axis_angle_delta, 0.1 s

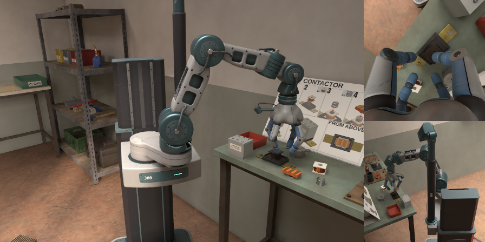R 251 468 78, 1 1 -100, -40 92 1, 52, tips 0 -36 157, 35 0 157, 0 35 158, -35 0 158. Base. Camera 1093 -85 496, -93 20 -32, 22 98 -2

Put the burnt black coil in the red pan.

position: -2.6 -0.8 -0.4; rotation: -0.11 0.13 0.99 3.0; gripper: 5.2; thumb: 0.0 0.0 0.0; index: 0.0 0.0 0.0; middle: 0.0 0.0 0.0; ring: 0.0 0.0 0.0
base: 0.0 0.0 0.0
